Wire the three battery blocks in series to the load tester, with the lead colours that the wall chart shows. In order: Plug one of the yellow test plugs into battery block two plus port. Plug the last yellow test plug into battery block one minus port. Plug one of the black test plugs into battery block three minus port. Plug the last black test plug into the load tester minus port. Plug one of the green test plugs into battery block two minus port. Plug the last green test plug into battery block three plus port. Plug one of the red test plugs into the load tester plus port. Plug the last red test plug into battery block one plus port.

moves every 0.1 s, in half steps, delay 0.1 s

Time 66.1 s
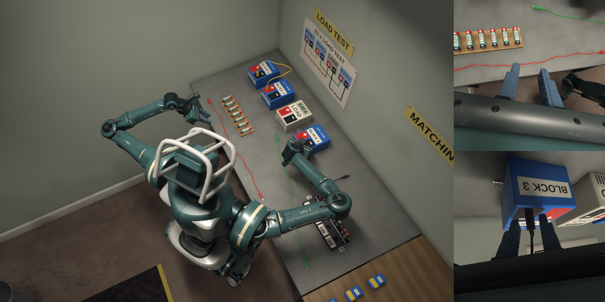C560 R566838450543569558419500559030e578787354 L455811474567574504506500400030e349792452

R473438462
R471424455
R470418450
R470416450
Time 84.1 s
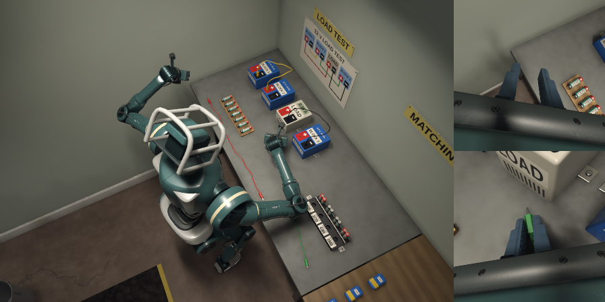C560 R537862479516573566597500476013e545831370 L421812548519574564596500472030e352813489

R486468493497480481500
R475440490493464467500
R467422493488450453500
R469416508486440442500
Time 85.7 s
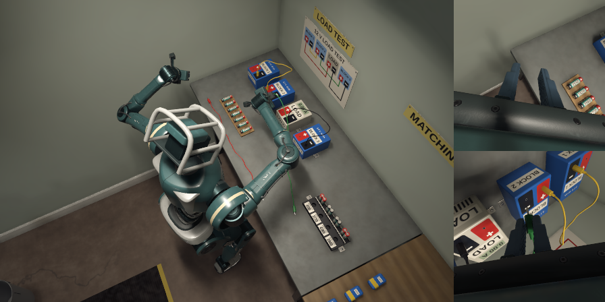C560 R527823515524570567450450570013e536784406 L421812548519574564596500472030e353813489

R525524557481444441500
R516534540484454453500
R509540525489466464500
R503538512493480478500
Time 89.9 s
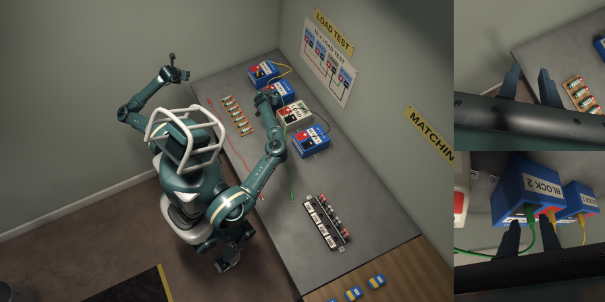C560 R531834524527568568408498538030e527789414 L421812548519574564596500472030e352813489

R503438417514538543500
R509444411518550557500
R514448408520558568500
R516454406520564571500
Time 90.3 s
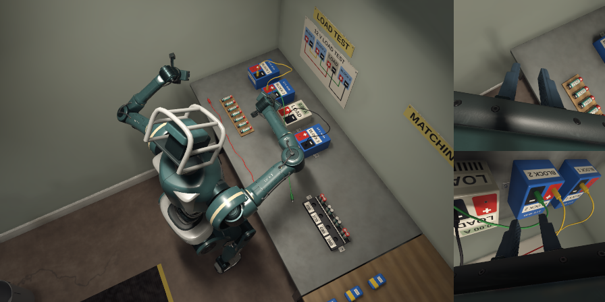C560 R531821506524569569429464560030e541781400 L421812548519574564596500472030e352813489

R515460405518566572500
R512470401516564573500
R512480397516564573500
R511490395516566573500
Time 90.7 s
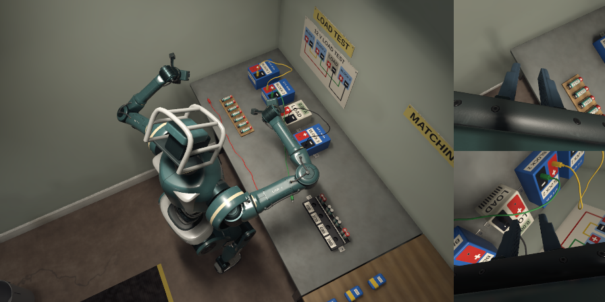C560 R534813486519570568490432573030e552783382 L421812548519574564596500472030e352813489

R509496392514568572500
R507498390512568573500
R506500391512568573500
R506500391511568572500
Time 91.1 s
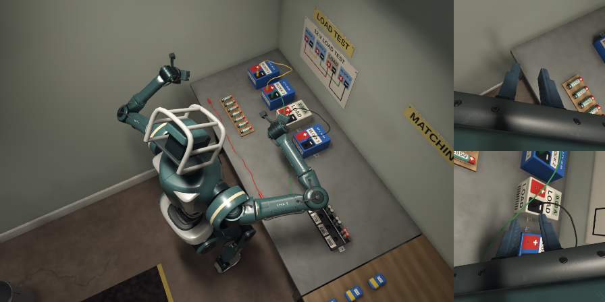C560 R536812463514572568558438553030e558789361 L421812548519574564596500472030e352813489

R507500390508568571500
R507500393507566569500
R505500401505562563500
R503500420503550553500
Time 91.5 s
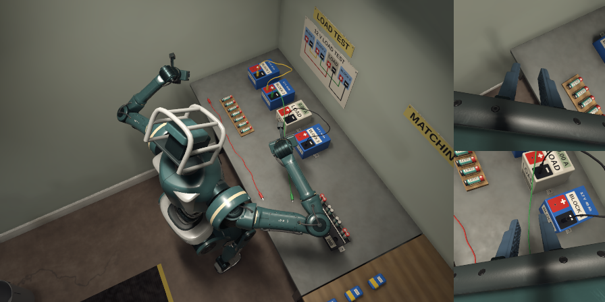C560 R537811440510573567597477511030e558793339 L421812548519574564596500472030e352813489

R503500446502534537500
R502502470501520521500
R501502487499508510500
R501500497499502503500
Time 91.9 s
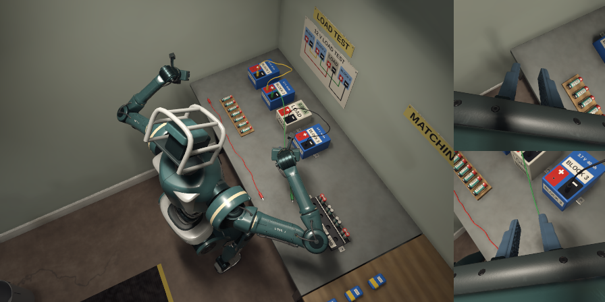C560 R538811430508574567599500489030e554794325 L421811548519574564596500472030e352813489

hold
hold
Le504506502
Re499494498 Le510516505
Le520528509
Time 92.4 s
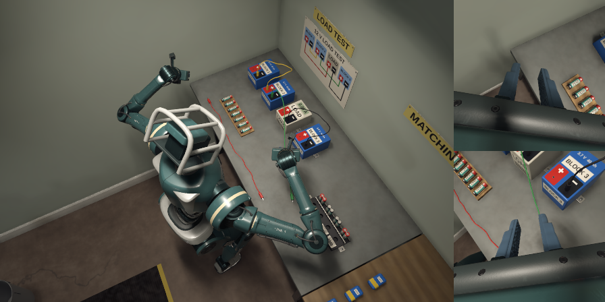C560 R538811430507574567599500489030e554794324 L421812548519574564596500472030e353813489

Le523532509
L502502499e524530508
Le527532509
Le530534509
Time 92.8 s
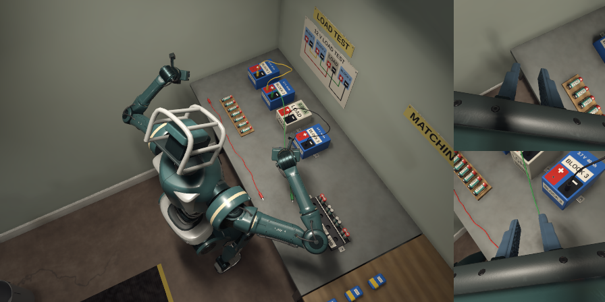C560 R538811430508574567599500489030e554793324 L421812548519574564596500472030e357819491

Le532534508
Le526524507
L503500501
hold
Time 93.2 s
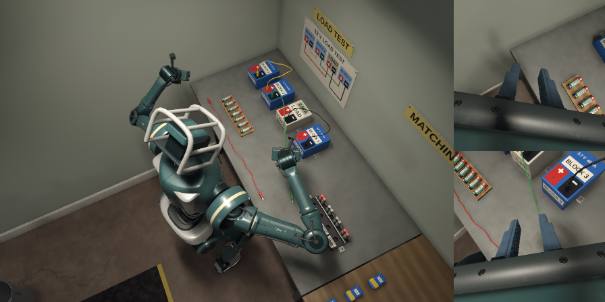C560 R538811430508574567599500489030e554793324 L421812548519574564596500472030e363826492

hold
hold
B499499497
B496497488
B492495474
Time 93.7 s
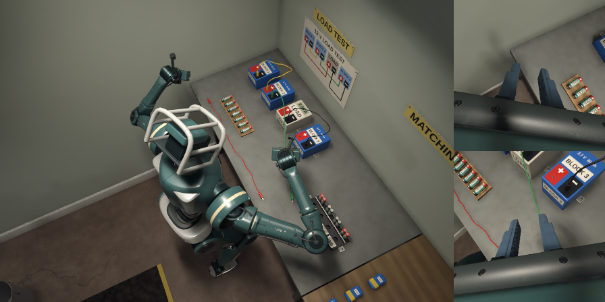C560 R538811429508574567599500489030e553793324 L422812548519574564596500472030e364826493

B487493459
L499498498 B482491447
B479489437
B477488430
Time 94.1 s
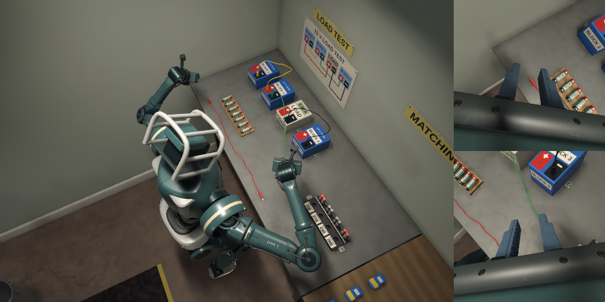C560 R540811413515574565598500478030e543793306 L437812543526574562592500462030e373826495

B476487426
B476487426
B477488429
B479489436
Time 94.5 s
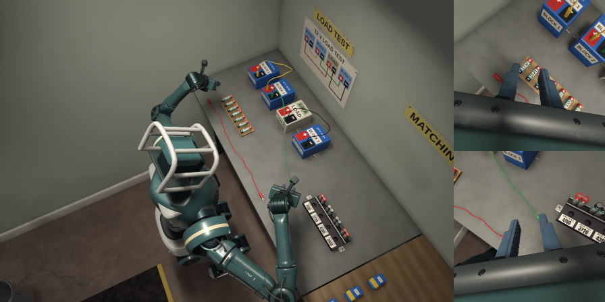C560 R537811379529574561591500458030e518793274 L465812529538574555582500443030e392826495

B482490445
B486492456
B490495469
B495497484
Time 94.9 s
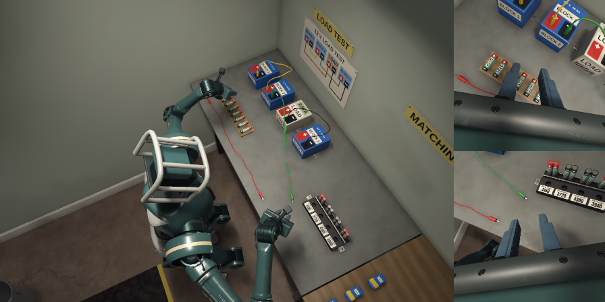C560 R530811354538574555582500443030e494793254 L484811513547574548571500430030e407826493

hold
hold
hold
R500500500
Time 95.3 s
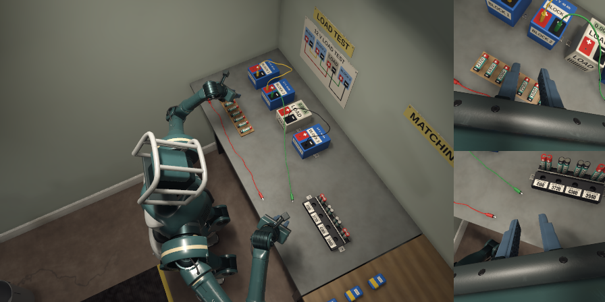C560 R529811350540574554580500441030e490793251 L487812511548574546569500428030e409826492

hold
hold
L501500497
L507504486500508500500e491494501
L518508469500518500503e485488503
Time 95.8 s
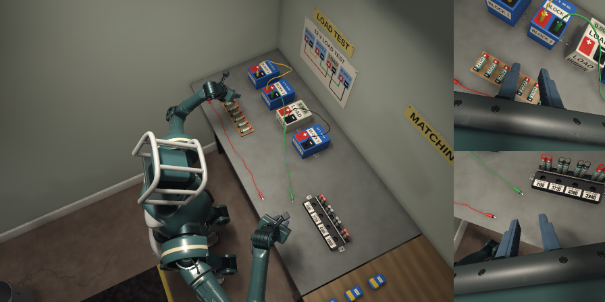C560 R529811350540574554580500441030e490793251 L487812510549574546569500427030e409826492

L531516442500532500500e488494500
L544522417500544500500
L554526396500554500500
L559528388499560498500
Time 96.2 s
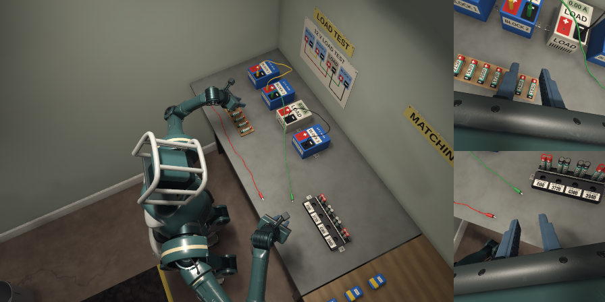C560 R529811350540574554580500441030e490793251 L495815496559574532548500412033e407825492

L561528384499562498500
L561530382499562498504
L561530382499562498500e525452524
L559528385499562498500
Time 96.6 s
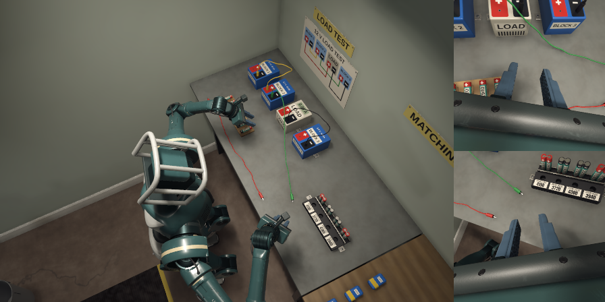C560 R529811350540574554580500441030e490793251 L508822472567574503505500400037e411822494

L547522407499550498500
L535516432499536498500
L527514447499530498500e534472509
L528512448500530500504e552536495
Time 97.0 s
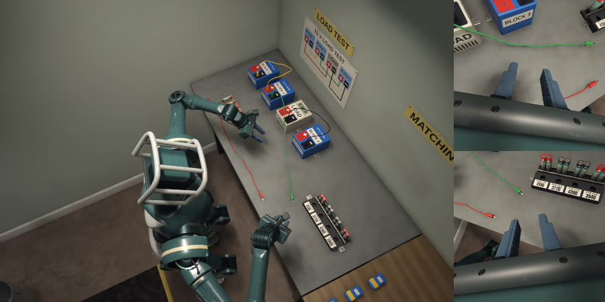C560 R529811350540574554580500441030e490793251 L516827454565574481473500404037e417806500

L540518429499538498500e582586476
L551526402499550498500
L558530384502560499500
L559528381502562499503
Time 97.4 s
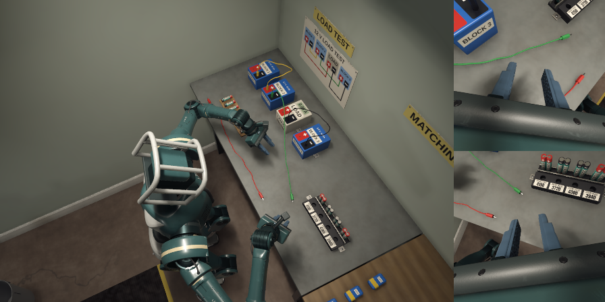C560 R529811350540574554580500441030e490793251 L525831437556574462444499417041e433820496

L557528382499562498500
L556530385499560498500
L556532388500560500500
L555536393500560500500
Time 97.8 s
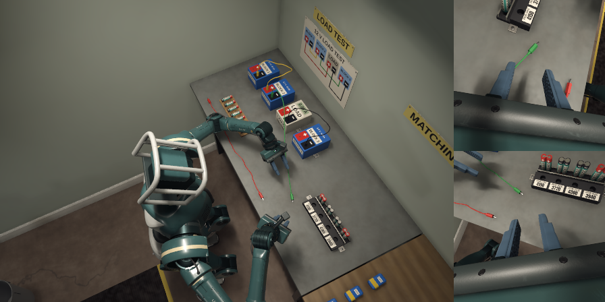C560 R529811350540574554580500441030e490793251 L538837412533574441413500451044e459830481

L544546410499554498500
L533556433499546498503
L518554462500532500500
L509544485500518500500
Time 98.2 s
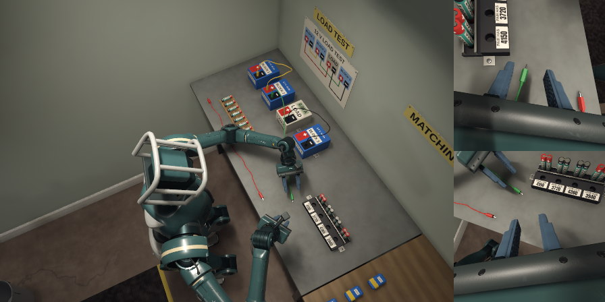C560 R529811350540574554580500441030e490793251 L546847394509573432401500487047e477831464

L503528498500508500500
L501512502
hold
L498502501500500500500
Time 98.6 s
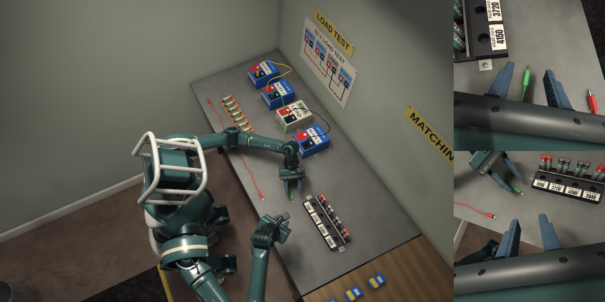C560 R529811350540574554580500441030e490793251 L547852393505573432400500493047e479832461

hold
L500500500500500500497
L500504500e497508495
L500512500500500500492
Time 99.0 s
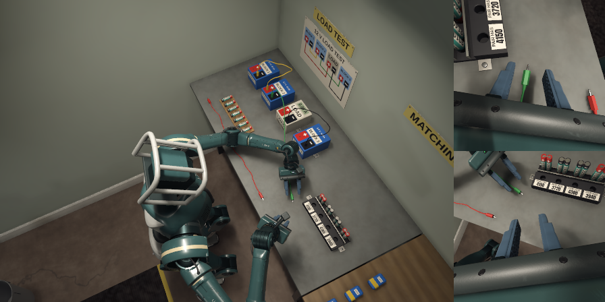C560 R529811350540574554580500441030e490793251 L547852393505573432400500493044e479832461

L498526501
L498534501500500500493
L498536501
L500530500
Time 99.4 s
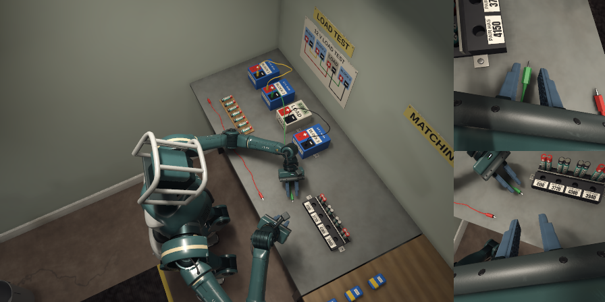C560 R529811350540574554580500441030e490793251 L547858393504573432400500493029e477834460

L500522500500500500497
L500514500
L500508500
hold
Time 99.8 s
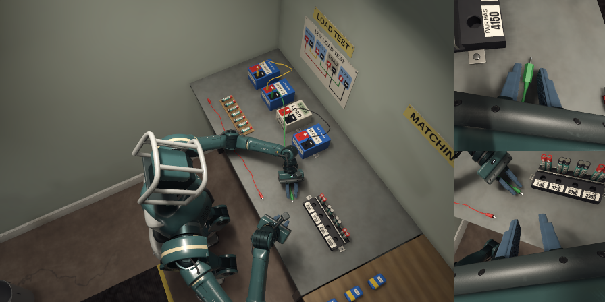C560 R529811350540574554580500441030e490793251 L547862393504573432400499493026e476836459

hold
L500500500500500500475
hold
hold
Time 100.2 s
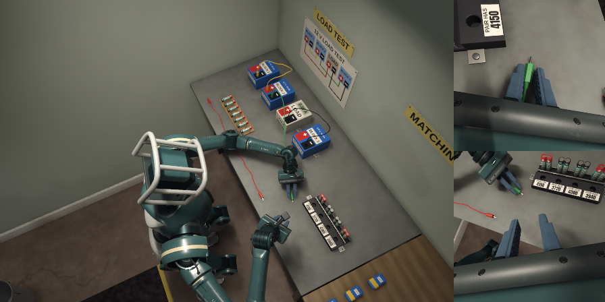C560 R529811350540574554580500441030e490793251 L547863393504573432400499493014e476836459

hold
hold
hold
L500488500501500497500
L498472501500502496500
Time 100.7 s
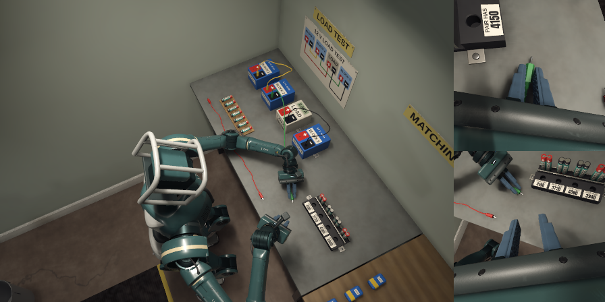C560 R529811350540574554580500441030e490793251 L547863393504573432400500493013e476836459

L493452512501502487500
L484436527504504476500
L468424550508508457500
L455422570513512444500
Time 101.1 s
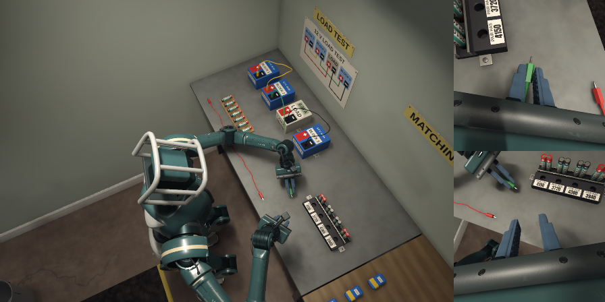C560 R529811350540574554580500441030e490793251 L544851397513573433401514496013e474834464

L447426587522512435500e412482588
L449432598533514433500
L455446608542514437500
L467460614550514441500
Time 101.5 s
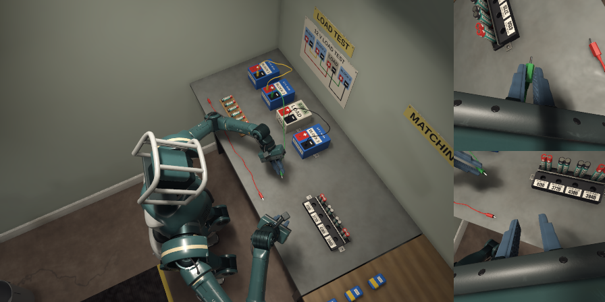C560 R529811350540574554581500441030e490793251 L533836416543572445419557512013e457830483

L481470615557514449500
L501476612564512456500
L531480599570512464500
L559484588575510473500
